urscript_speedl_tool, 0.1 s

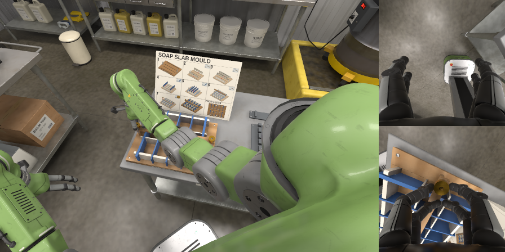R -225 681 481, 0 100 0, -25 0 97, 27, tips 18 -21 147, 18 21 147, -18 7 142, -18 -9 143. L -467 646 153, 0 100 0, 84 0 55, 126, tips 18 74 147, 18 -74 147, -18 -74 147, -18 74 147. Base. Head -33 55. Camera 773, 0 82 57, 100 0 0

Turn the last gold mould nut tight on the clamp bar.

speedl(in_tool([0.002, 0.008, 0.002, 0.00, 0.00, -0.67]), a=5) # right
rq_move(195) # right
set_thumb([0.000, -0.010, 0.002]) # right
set_index([0.000, 0.010, 0.001]) # right
set_middle([0.000, 0.010, 0.006]) # right
set_ring([0.000, -0.020, 0.007]) # right
speedl(in_tool([0.000, 0.000, 0.000, 0.00, 0.00, 0.00]), a=5) # left
rq_move(0) # left
set_thumb([0.000, 0.000, 0.000]) # left
set_index([0.000, 0.000, 0.000]) # left
set_middle([0.000, 0.000, 0.000]) # left
set_ring([0.000, 0.000, 0.000]) # left
set_base([0.000, 0.000, 0.00])
set_head([0.00, 0.00])
